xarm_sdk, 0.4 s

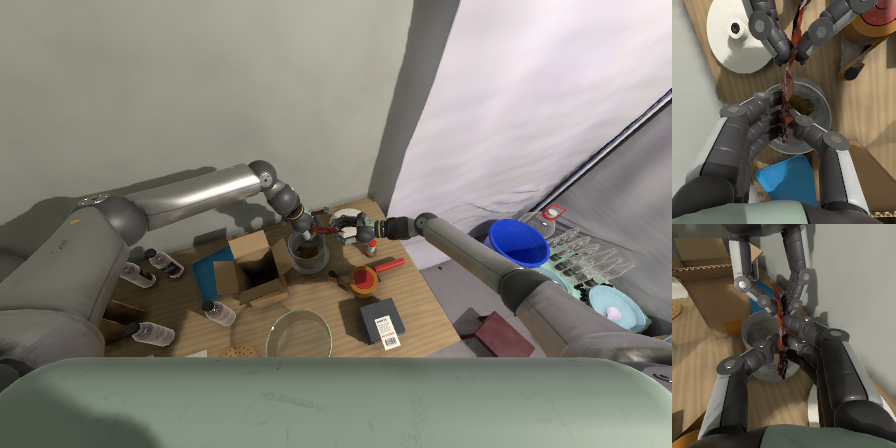R 568 5 187, 16 94 -30, 98 -11 15, 0, tips 0 -10 144, 23 7 147, 0 5 146, -23 8 147. L 570 83 188, 18 -26 -95, -98 -1 -19, 0, tips 0 9 144, 23 -7 147, 0 -6 146, -23 -7 146. Base. Head 0 54. Camera 129 0 850, 58 0 -82, 0 -100 0
right.set_servo_cartesian([568.3, 4.8, 187.0, 152.8, -70.6, 109.2])
right.set_gripper_position(0)
right.move_thumb(0.0, -10.4, 144.2)
right.move_index(23.0, 7.1, 146.7)
right.move_middle(0.0, 4.6, 146.0)
right.move_ring(-23.0, 7.9, 146.8)
left.set_servo_cartesian([569.8, 82.7, 187.7, -168.8, -15.0, -92.2])
left.set_gripper_position(0)
left.move_thumb(0.0, 9.2, 144.5)
left.move_index(23.0, -7.1, 147.3)
left.move_middle(0.0, -5.6, 145.7)
left.move_ring(-23.0, -6.5, 145.9)
base.move(0.0, 0.0, 0.0)
head.move(0.0, 54.5)

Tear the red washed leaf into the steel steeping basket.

right.set_servo_cartesian([568.6, -2.4, 187.9, 152.9, -70.5, 109.1])
right.move_thumb(0.0, 8.4, 134.1)
right.move_index(23.0, -5.9, 140.7)
right.move_middle(0.0, -0.4, 144.0)
right.move_ring(-23.0, -6.1, 139.8)
left.set_servo_cartesian([568.9, 86.5, 187.7, -168.8, -15.0, -92.3])
left.move_thumb(0.0, -10.4, 134.2)
left.move_index(23.0, 6.7, 141.4)
left.move_middle(0.0, 3.3, 141.9)
left.move_ring(-23.0, 3.5, 141.9)
